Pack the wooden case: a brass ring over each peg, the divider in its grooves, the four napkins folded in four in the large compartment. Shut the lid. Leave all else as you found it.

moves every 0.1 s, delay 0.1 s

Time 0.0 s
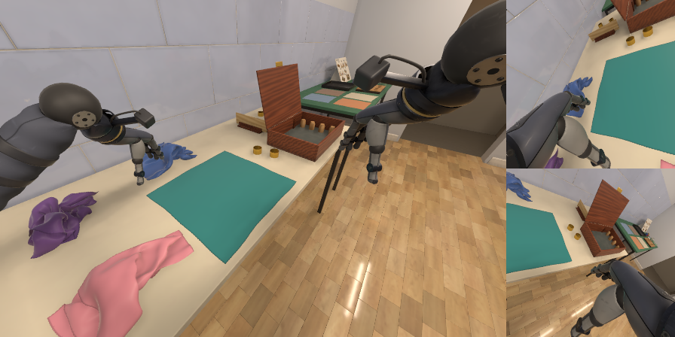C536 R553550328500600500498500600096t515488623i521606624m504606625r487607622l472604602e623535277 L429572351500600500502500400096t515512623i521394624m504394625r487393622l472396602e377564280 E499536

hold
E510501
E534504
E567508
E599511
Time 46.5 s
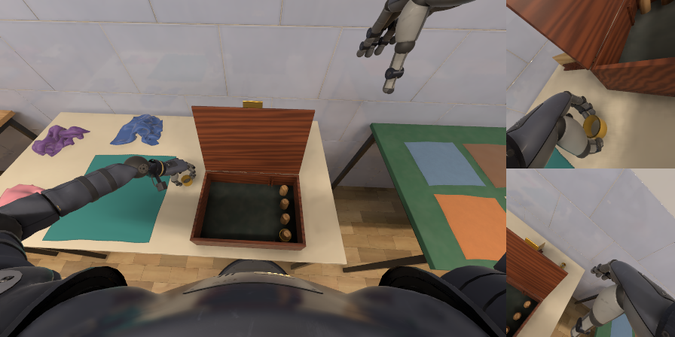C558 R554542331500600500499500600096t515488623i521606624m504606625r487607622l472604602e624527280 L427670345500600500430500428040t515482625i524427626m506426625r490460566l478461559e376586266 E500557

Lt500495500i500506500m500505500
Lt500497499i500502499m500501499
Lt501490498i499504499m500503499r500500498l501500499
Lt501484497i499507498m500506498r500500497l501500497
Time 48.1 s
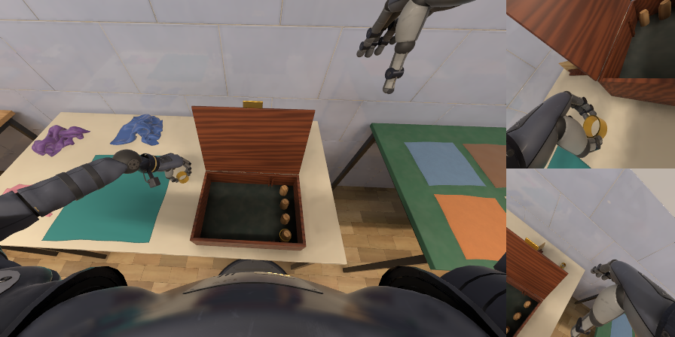C558 R554542331500600500499500600096t515488623i521606624m504606625r487607622l472604602e624527280 L427654341500600500430500428035t515479624i524430625m506429625r490459557l478459552e370578262 E500557

L504466484r500499499l500499499
L509473479
L515481473
L520488469
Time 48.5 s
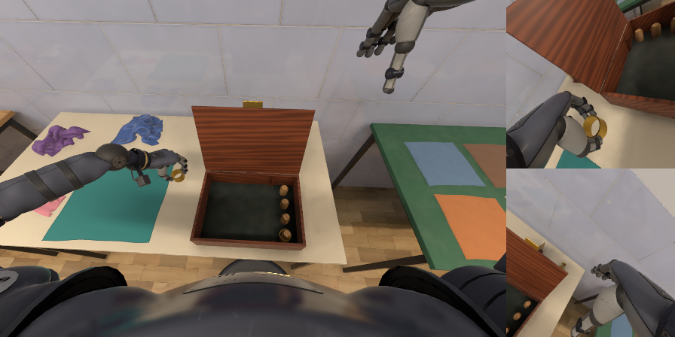C558 R554542331500600500499500600096t515488623i521606624m504606625r487607622l472604602e624527280 L429643334500600500430500428035t515479624i524430625m506429625r490458556l478458551e367572257 E500557

L526493472500499500500
L532496476
L537497482
L540499487499500500500e510520516
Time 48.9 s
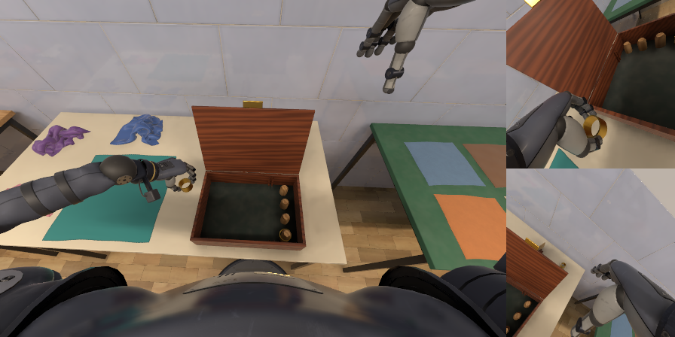C558 R554542332500600500499500600096t515488623i521606624m504606625r487607622l472604602e624527280 L442640323500600500431500427035t515479624i524430625m506429625r490458556l478458551e366570255 E500557

L542500490499499500500e514524520
L543500490
L543501489500499500500
L542501489
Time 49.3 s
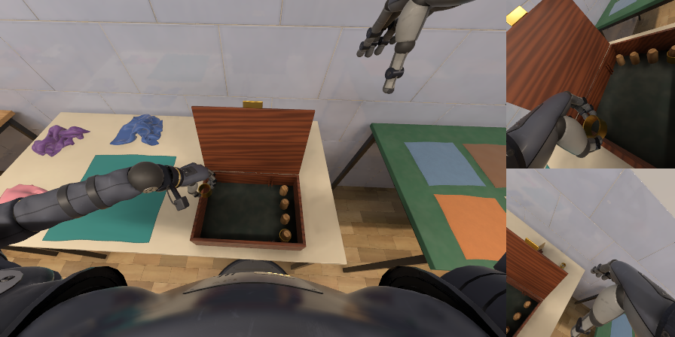C558 R554542331500600500499500600096t515488623i521606624m504606625r487607622l472604602e624527280 L460640318500600500432500427035t515479624i524430625m506429625r490458556l478458551e372581262 E500557

L542500490
L542500490500499500500
L543500490
L543500490500499500500
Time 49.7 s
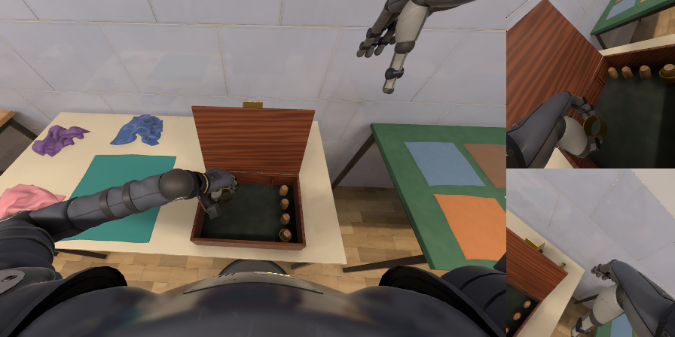C558 R554542331500600500499500600096t515488623i521606624m504606625r487607622l472604602e624527280 L481640313500600500433500426035t515479624i524430625m506429625r490458556l478458551e388599272 E500557

L543500490e539525519
L542500489500499500500e540522517
L542500490e542521514
L542500490e544519512
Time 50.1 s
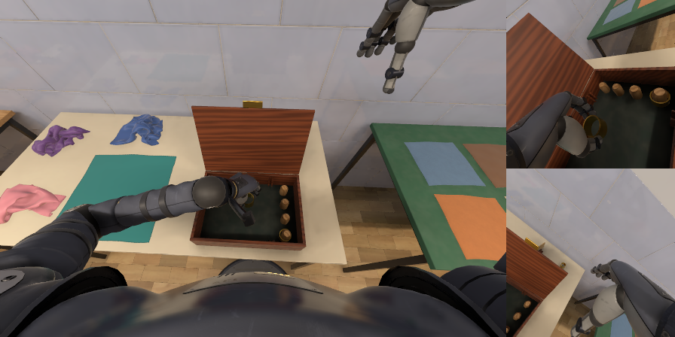C558 R554542331500600500499500600096t515488623i521606624m504606625r487607622l472604602e624527280 L498640309500600499434500425035t515479624i524430625m506429625r490458556l478458551e401607278 E500557

L542500489501499500500e544517510
L542500490e544514508
L540502490500499500500e542511505
L537505491e538509502
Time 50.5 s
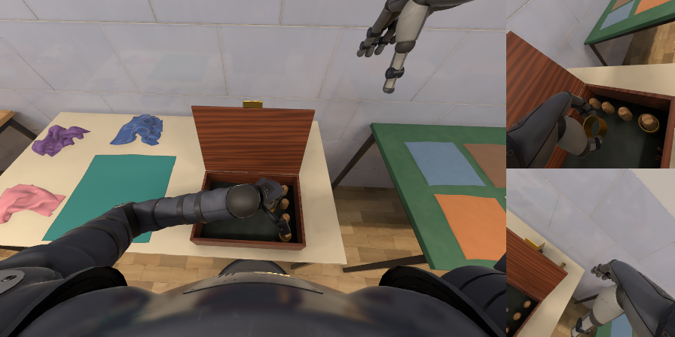C558 R554542331500600500499500600096t515488623i521606624m504606625r487607622l472604602e624527280 L517641305500600500435500424035t515479624i524430625m506429625r490458556l478458551e420614283 E500557

L530510493e529508499
L521515494e518507496
L513520496e508506493
L507523498e503505492
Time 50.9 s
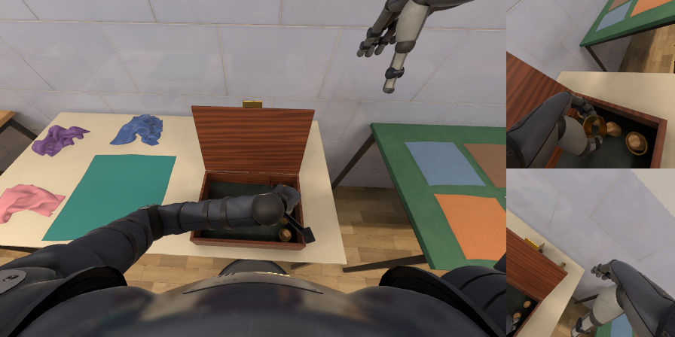C558 R554542331500600500499500600096t515488623i521606624m504606625r487607622l472604602e624527280 L529647302500600500435500424035t515479624i524430625m506429625r490458556l478458551e434618282 E500557

L503519499e500504494
L502513499e499503496
L501506499e500501498
hold
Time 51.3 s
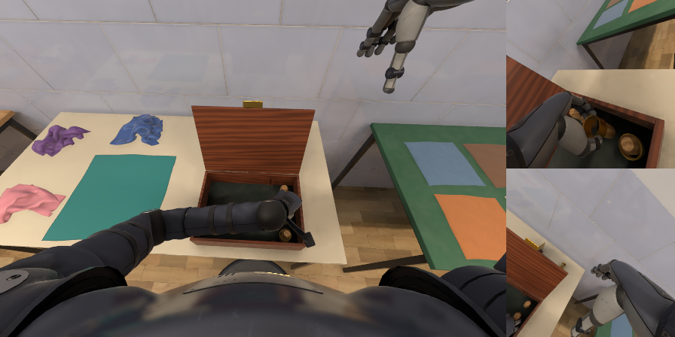C558 R554542331500600500499500600096t515488623i521606624m504606625r487607622l472604602e624527280 L530654302500600500435500424035t515479624i524430625m506429625r490458556l478458551e434619280 E500557

L500500500
hold
hold
L499502500t502483497m500509497r500499499
L500504500
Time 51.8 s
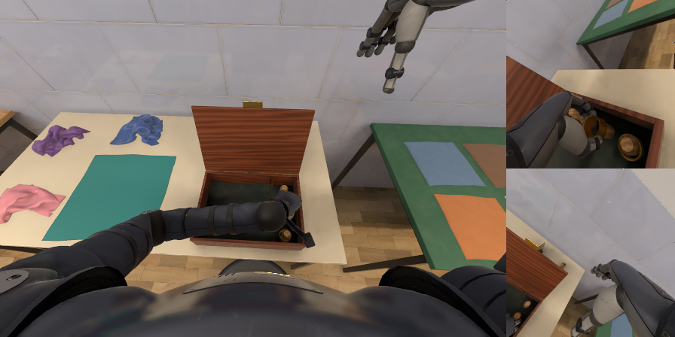C558 R554542331500600500499500600096t515488623i521606624m504606625r487607622l472604602e624527280 L530654302500600500435500424035t515479624i524430625m506429625r490458556l478458551e434620280 E500557

L500508500
L500510500
L499512500
L499513500
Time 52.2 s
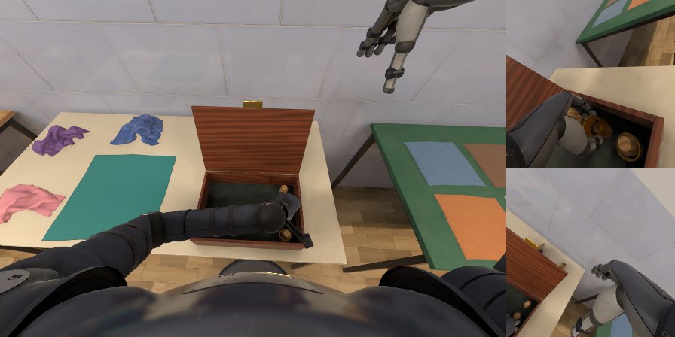C558 R554542331500600500499500600096t515488623i521606624m504606625r487607622l472604602e624527280 L530659302500600500435500424035t516480624i524430625m506429625r490457555l478458551e434620279 E500557

L499512500
L500511500
L500509500
L500505499
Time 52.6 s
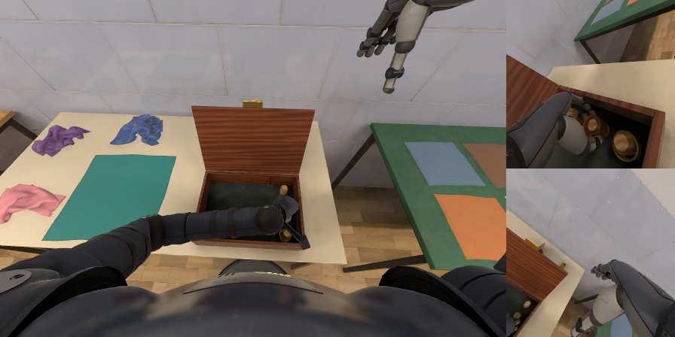C558 R554542331500600500499500600096t515488623i521606624m504606625r487607622l472604602e624527280 L530663302500600500435500424035t516480624i524430625m506429625r490457555l478458551e433621277 E500557

L500502500
hold
L500500500
hold
Lt501487498i499507499m500507498
Lt500495499i500502499m500502499
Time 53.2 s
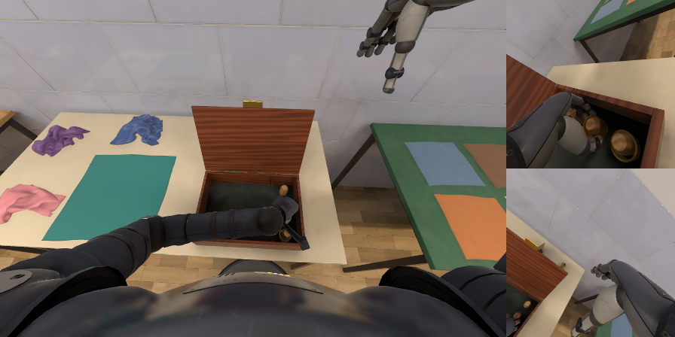C558 R554542331500600500499500600096t515488623i521606624m504606625r487607622l472604602e624527280 L530664302500600500435500424035t516480625i524430625m506429625r490457555l478458551e433621277 E500557

Lt500501500i500499500m500499500
Lt500502500i500498500m500498500
Lt500503500i500497500m500497500
Lt500504500i500496500m500496500
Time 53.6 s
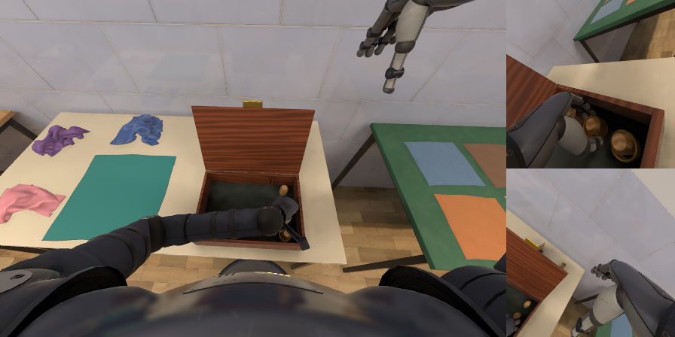C558 R554542331500600500499500600096t515488623i521606624m504606625r487607622l472604602e624527280 L530664302500600500435500424039t516482625i524428625m506427625r490457555l478458551e433621277 E500557

Li500494500m500495500r500502504l500502503
Lr500501503l500501503
Li499497500r500502507l501502506
Lr500501504l501500504
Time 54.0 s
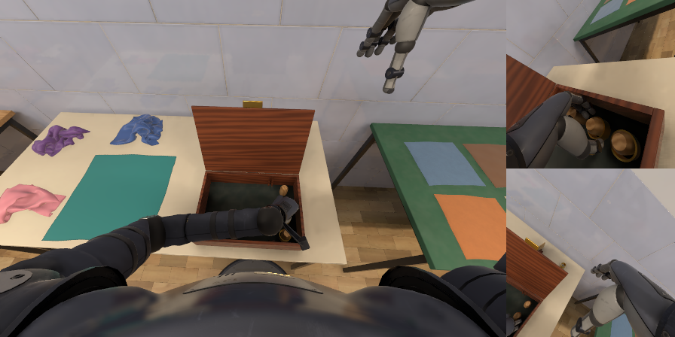C558 R554542331500600500499500600096t515488623i521606624m504606625r487607622l472604602e624527280 L530664302500600500435500424049t515485625i524422625m506422625r490458559l478459554e433621277 E500557

Ll500500503
Lr500500502l500500502
Lr500500502
Lr500500502
Lr500500502l500500501
L500499500
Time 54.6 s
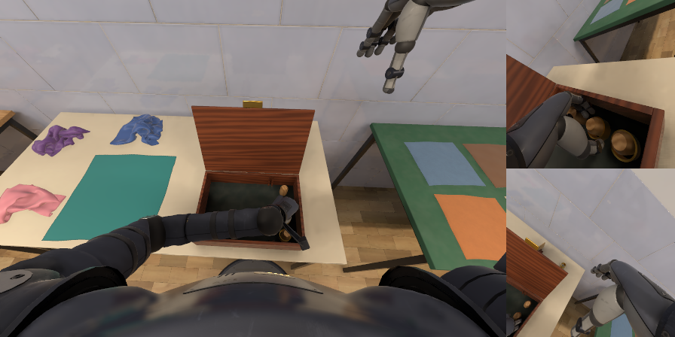C558 R554542331500600500499500600096t515488623i521606624m504606625r487607622l472604602e624527280 L530664302500600500435500424049t515486625i523422625m506422625r490460565l478460559e433621277 E500557

L500493500l501501501
L500485500
L499474500e501495509
L498465500e502493512
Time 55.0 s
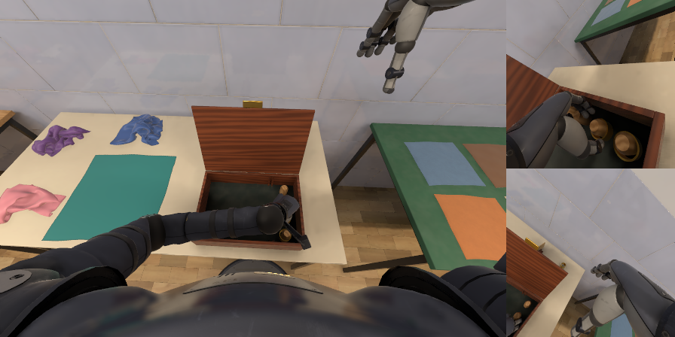C558 R554542331500600500499500600096t515488623i521606624m504606625r487607622l472604602e624527280 L530660302500600500435500424049t515486625i523421625m506422625r490460566l479461560e433621278 E500557

L495462501e501492513
L490465502
L482470504500502500500
L474474505500504500500
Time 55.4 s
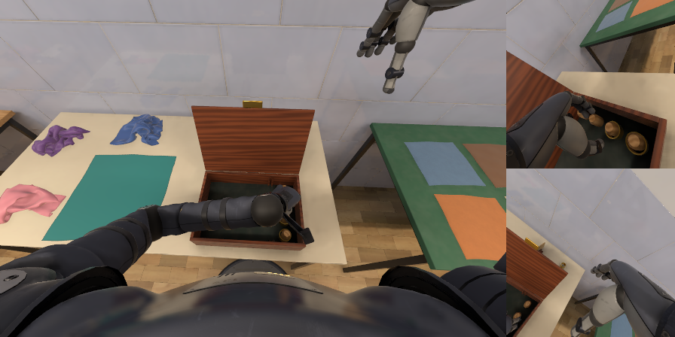C558 R554542331500600500499500600096t515488623i521606624m504606625r487607622l472604602e623527280 L525642303500600500435500424049t515486625i523421625m506422625r490460566l479461560e431617284 E500557

L468478507500504500500
L465480508499504500500
L464480508499505501500
L464481508500505501500e462479504
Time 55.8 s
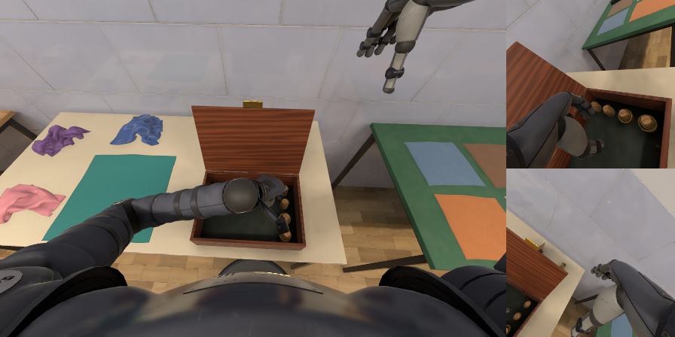C558 R554542331500600500499500600096t515488623i521606624m504606625r487607622l472604602e624527280 L512634306500600500430500428049t515486625i523421625m506422625r490460566l479461560e420613285 E500557

L464481508500505500500
L463481509500505500500
L463481508500504500500
L464481508499504500500
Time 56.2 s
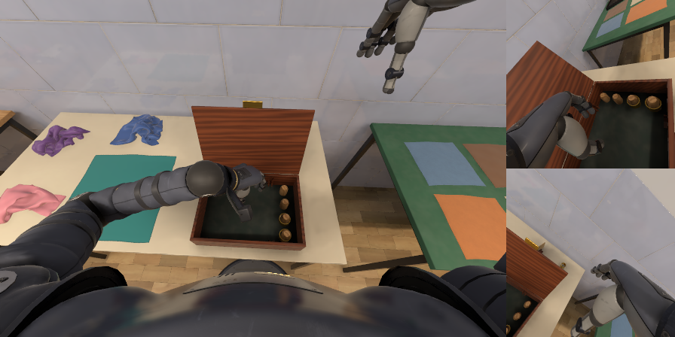C558 R554542331500600500499500600096t515488623i521606624m504606625r487607622l472604602e624527280 L496626309500600500425500434049t515486625i523421625m506422625r490460566l479461560e403603285 E500557

L464481508499505500500
L463482508500505500500
L463482507500505500500
L463482506500506500500
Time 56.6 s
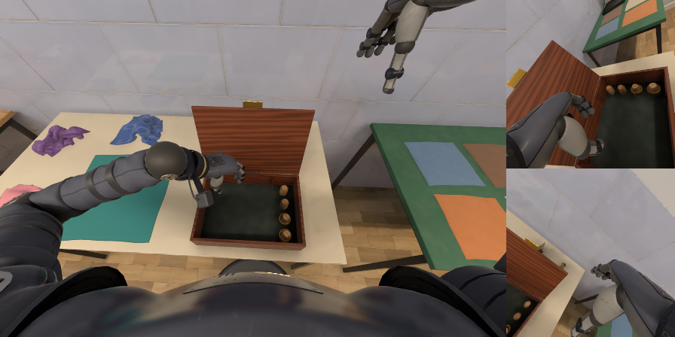C558 R554542331500600500499500600096t515488623i521606624m504606625r487607622l472604602e624527280 L480617312500600500421500439049t515486625i523421625m506422625r490460566l479461560e387592280 E500557

L463482506500506500500
L462482506499506501500
L462482506499506501500
L463482506500506500500
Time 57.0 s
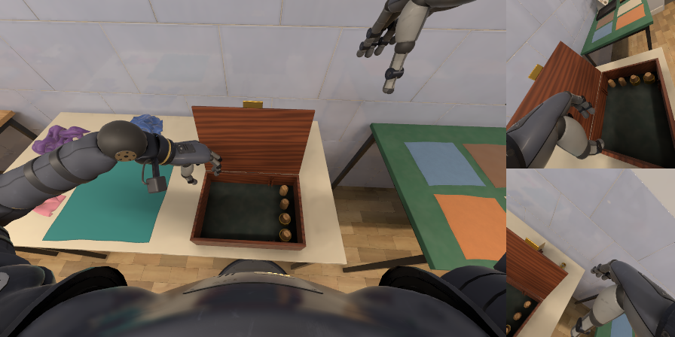C558 R554542331500600500499500600096t515488623i521606624m504606625r487607622l472604602e624527280 L463609315500600500415500447049t515486625i523421625m506422625r490460566l479461560e374578270 E500557

L463482506500506500500
L463482506500506500500
L463483506499506500500
L463483506499506500500
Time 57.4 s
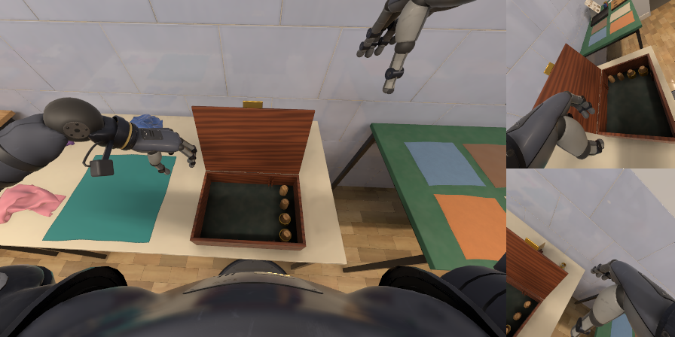C558 R554542331500600500499500600096t515488623i521606624m504606625r487607622l472604602e624527280 L445600318500600500410500456049t515486625i523421625m506422625r490460566l479461560e365563256 E500557

L463482506500506500500
L463482506500506500500
L464483506500506500500
L466484505500506500500
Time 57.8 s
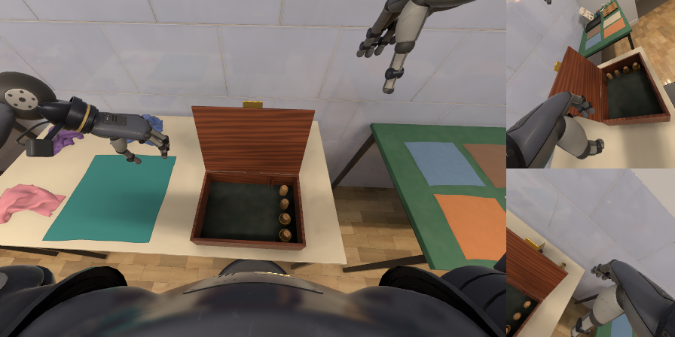C558 R554542331500600500499500600096t515488623i521606624m504606625r487607622l472604602e624527280 L430593320500600500407501463049t515486625i523421625m506422625r490460566l479461560e363557250 E500557

L473488504499504501500
L482492503499503501500
L492496502
hold
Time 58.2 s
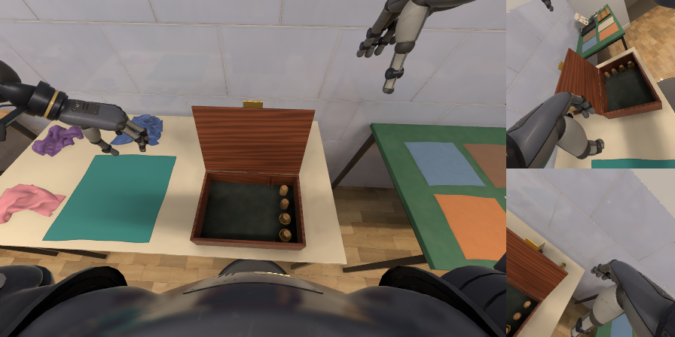C558 R554542331500600500499500600096t515488623i521606624m504606625r487607622l472604602e624527280 L420588322500600500405500469049t515486625i523421625m506422625r490460566l479461560e362555248 E500557

hold
hold
hold
Ri501500500r500492501l500499501
Ri502500500m501500500r500462496l502480507
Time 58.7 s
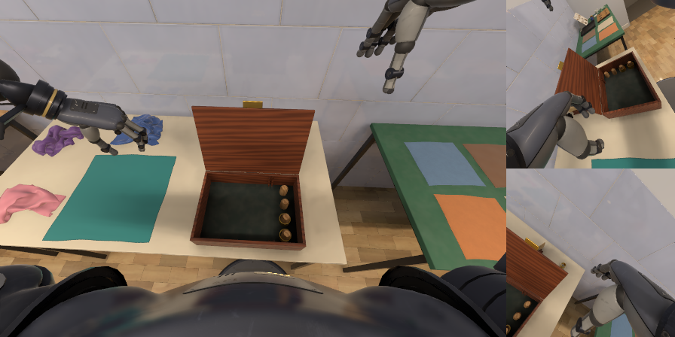C558 R554542331500600500499500600096t515488623i521606624m504606625r487605622l472604602e624527280 L420588322500600500405500469049t515486625i523421625m506422625r490460566l479461560e362555248 E500557

Rm502500500r502438471l505448498
Ri502500500m502500500r502448450l507438471
Rr503475452l505460452
Rr501496474
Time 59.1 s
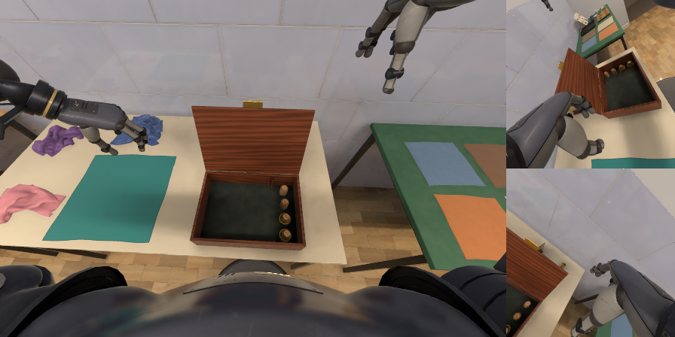C558 R554542331500600500499500600096t515488623i524605624m506606625r490541582l478542588e624527280 L420588322500600500405500469049t515486625i523421625m506422625r490460566l479461560e362555248 E500557

Rl500501483
Rr500500498l501500498
R502502500500499500500r500500499l501500498
R504506499500496499500
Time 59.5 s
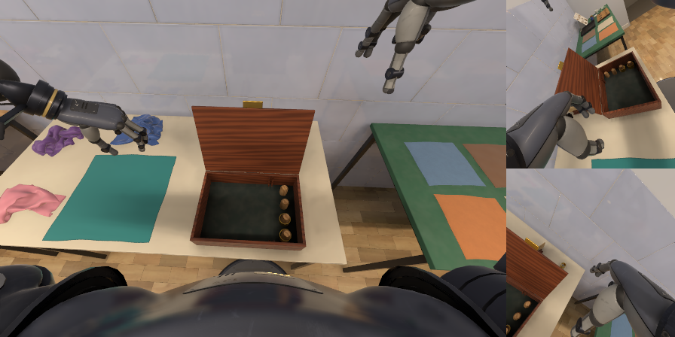C558 R554542331500600500499500600096t515488623i524605624m506606625r490540567l479538562e624527280 L420588322500600500405500469049t515486625i523421625m506422625r490460566l479461560e362555248 E500557

R508513498501493499500t500502501i500499501m500498500
R512519497501489498500
R516524496501487498500t500503501i500496501
R517526496501486498500i500499500m500498500
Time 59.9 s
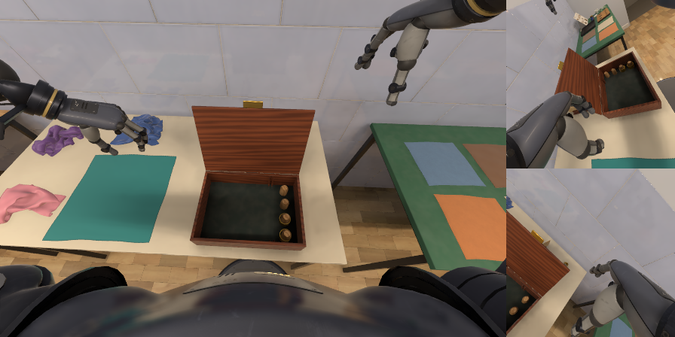C558 R559549331503600501486499599096t515490624i524603625m506605625r490540566l479538560e628532276 L420588322500600500405500469049t515486625i523421625m506422625r490460566l479461560e362555248 E500557

R517526496501485498500t500504501m500499500
R516526496501485497500t500510503i500501500m500496501r500500498l500501499
R516526496501486497500t500502501i500503499m500499500r500500499l500501500
R516526496501486498500t500511502i500499500m500494500r500500499l500501499
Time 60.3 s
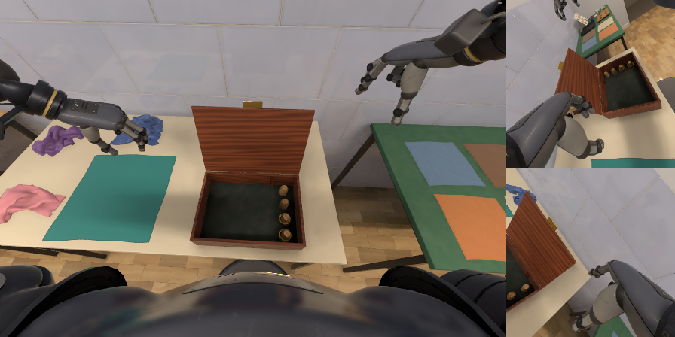C558 R566561329506600504464499593089t515496625i524599627m506602626r490540565l479539559e634541265 L420588322500600500405500469049t515486625i523421625m506422625r490460566l479461560e362555248 E500557

R517526496501485498500t500498499i500502499m500498500r500500501l500500501
R517526496501485497500i500502499m500498500
R516525496501486497500t500496498m500499500
R516525496501486498500
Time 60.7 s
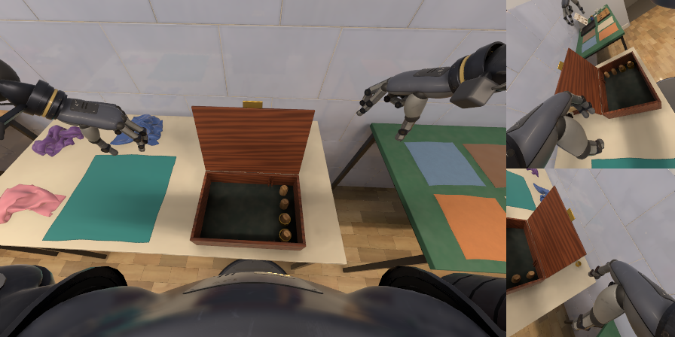C558 R574574327509599507442500582086t515496625i523595627m506599626r490540566l479539560e638547250 L420588322500600500405500469049t515486625i523421625m506422625r490460566l479461560e362555248 E500557

R514521497501488498500m500498500
R510515498501492499500
R505509499501495499500t500504501i500507498l500500499
Rt500512502i500503500m500495500r500500498l500500498
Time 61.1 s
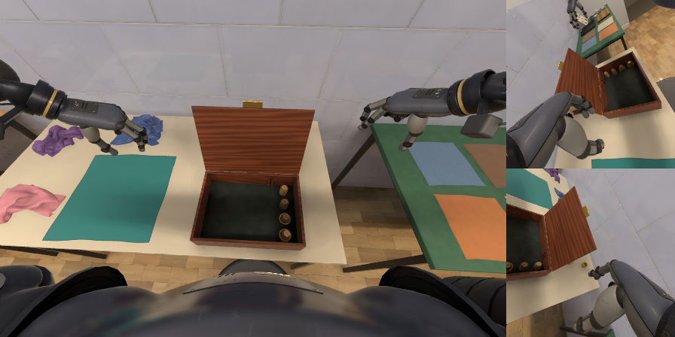C558 R579580327510599510432500574084t515497624i523595627m506597626r490540566l479539560e639548244 L420588322500600500405500469049t515486625i523421625m506422625r490460566l479461560e362555248 E500557

Rt500499500i501503498m501500500r499500500l501500500
Rm500501500r500500501
Ri500499499r500500501l500500501
hold
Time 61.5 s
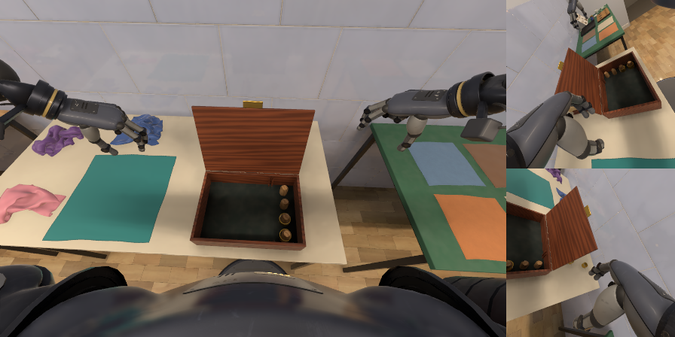C558 R579581327510599510431500573084t515498625i524598625m506596626r490540566l479539560e639548244 L420588322500600500405500469049t515486625i523421625m506422625r490460566l479461560e362555248 E500557

B501500500
B509500500
B522500501
B531500501
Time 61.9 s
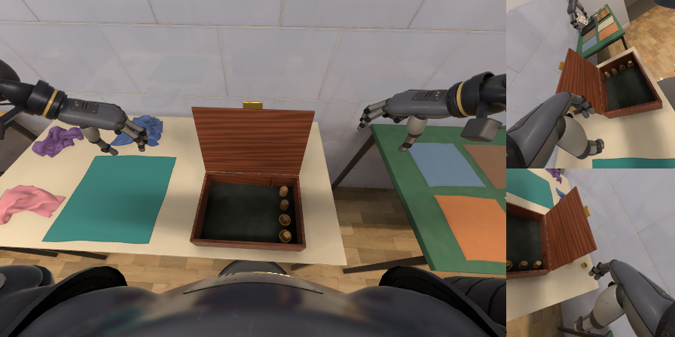C557 R579580327510599511431499573085t515497624i523597625m506597626r490540566l478539560e639549244 L420588322500600500405500469049t515486625i523421625m506422625r490460566l479461560e362555249 E500557

B529500500
B518500500
hold
hold
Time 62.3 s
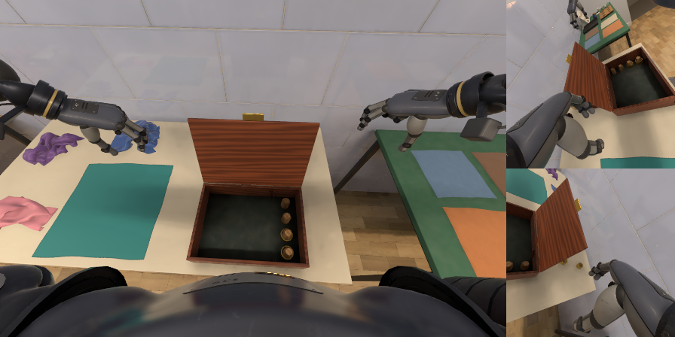C558 R579582326510599509431501573085t515497624i523597625m506597626r490540566l478539560e639548241 L420589321500600499405499469049t515486625i523421625m506422625r490460566l479461560e362555245 E500557

hold
hold
hold
hold
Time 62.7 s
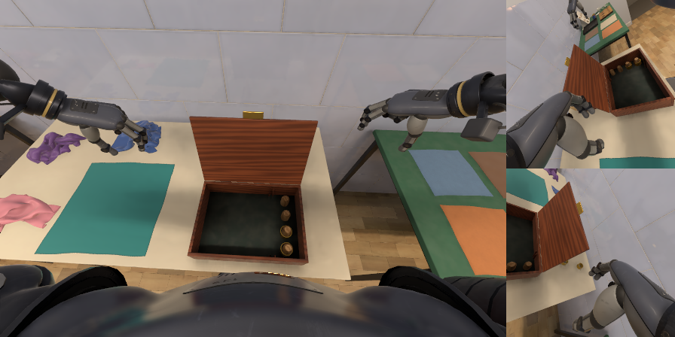C558 R579581327510599510431500573085t515497624i523597625m506597626r490540566l478539560e639548244 L420588322500600500405500469049t515486625i523421625m506422625r490460566l479461560e362555248 E500557

hold
hold
hold
hold
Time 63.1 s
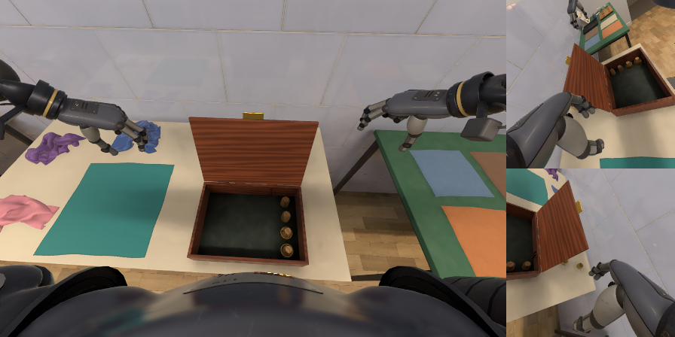C558 R579581327510599510431500573085t515497624i523597625m506597626r490540566l478539560e639548244 L420588322500600500405500469049t515486625i523421625m506422625r490460566l479461560e362555249 E500557

R500503502 L500503502
R500508502e500507500 L500508502e500508500
R500514500e500515501 L500514500e500516501
R500519499e500520500 L500519499e500520500
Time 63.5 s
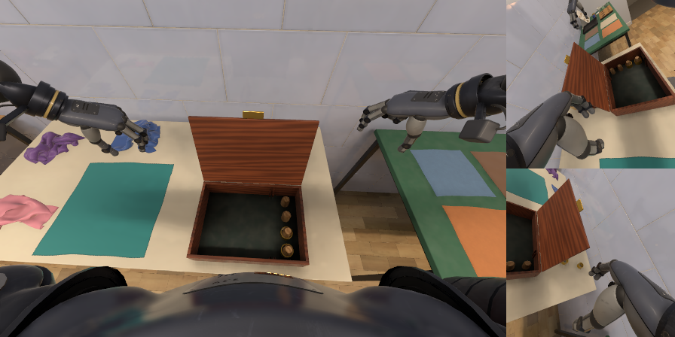C558 R579581327510599510431500573085t515497624i523597625m506597626r490540566l478539560e639547243 L420589322500600500405500469049t515486625i523421625m506422625r490460566l479461560e362554248 E500557

R500523499e500521499 L500523499e500520499
R500525500e500521499 L500525500e500520499
R500523501e500521500 L500523500e500520500
R500520500e500521500 L500520500e500521500
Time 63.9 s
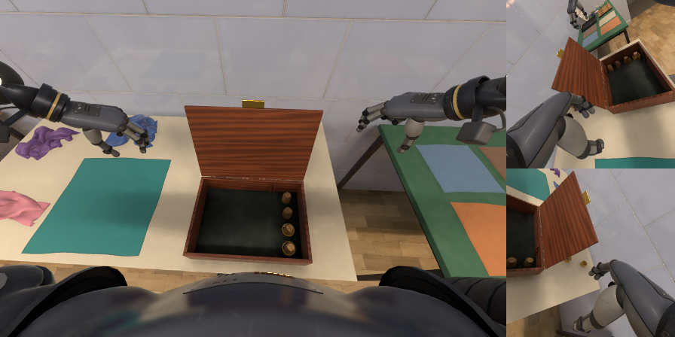C558 R579583327510599510431500573085t515497624i523597625m506597626r490540566l478539560e639547243 L420590322500600500405500469049t515486625i523421625m506422625r490460566l479461560e362554248 E500557

R500521499e500521500 L500521500e500521500
R500521499e500521500 L500521500e500521500
R500520500e500521500 L500520500e500521500
R500521500e500521500 L500521500e500521500
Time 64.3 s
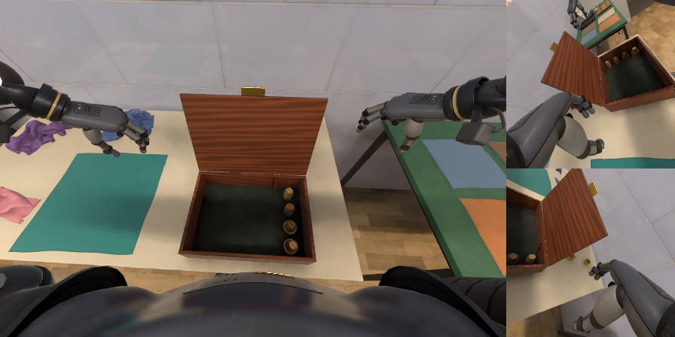C558 R579583327510599510431500573085t515497624i523597625m506597626r490540566l478539560e639549243 L420590322500600500405500469049t515486625i523421625m506422625r490460566l479461560e362555248 E500557

R500521500e500521500 L500522500e500521500
R500520500e500521500 L500520500e500521500
R500520500e500521501 L500520499e500521500
R500520500e500521501 L500520499e500521500
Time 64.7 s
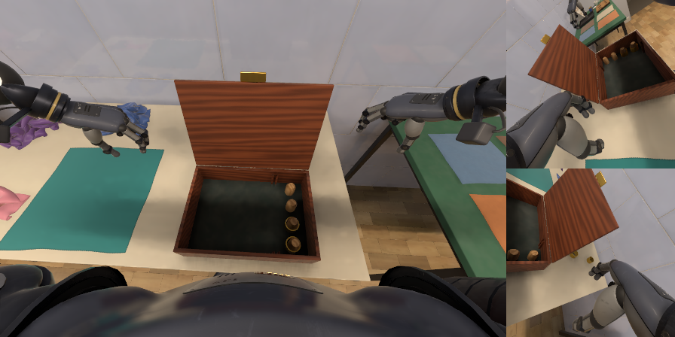C558 R579582327510599510431500573085t515497624i523597625m506597626r490540566l478539560e639547243 L420590322500600500405500469049t515486625i523421625m506422625r490460566l479461560e362554248 E500557

R500516500e500520501 L500517500e500521501
R500510500e500516502 L500510500e500517502
hold
hold
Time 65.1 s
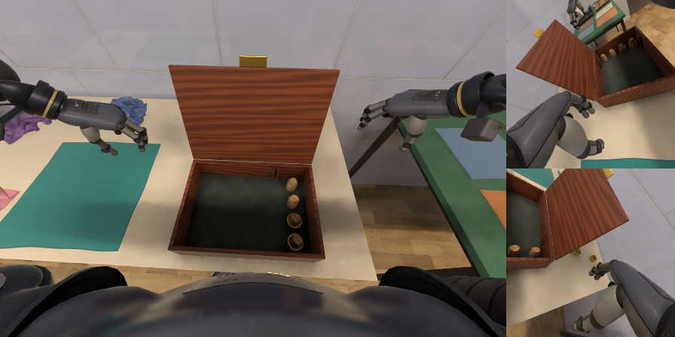C558 R579580327510599510431500573085t515497624i523597625m506597626r490540566l478539560e639548244 L420588322500600500405500469049t515486625i523421625m506422625r490460566l479461560e362555248 E500557

L500500500
hold
hold
R499504506500498500500t500501500
